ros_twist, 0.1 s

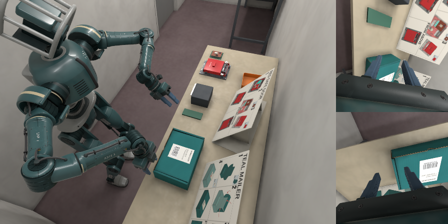R 479 -288 973, 17 -4 -98, 19 98 0, 60. L 517 59 989, 69 -15 -71, 69 -14 71, 50. Base. Camera 670 -606 1833, -16 57 -80, 98 18 -6

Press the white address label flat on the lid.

right_twist: {linear: {x: -0.083, y: -0.163, z: 0.049}, angular: {x: -0.04, y: -0.13, z: 0.01}}
right_gripper: {position: 0.060}
left_twist: {linear: {x: 0.000, y: 0.000, z: 0.000}, angular: {x: 0.00, y: 0.00, z: 0.00}}
left_gripper: {position: 0.050}
cmd_vel: {linear: {x: 0.000, y: 0.000}, angular: {z: 0.00}}
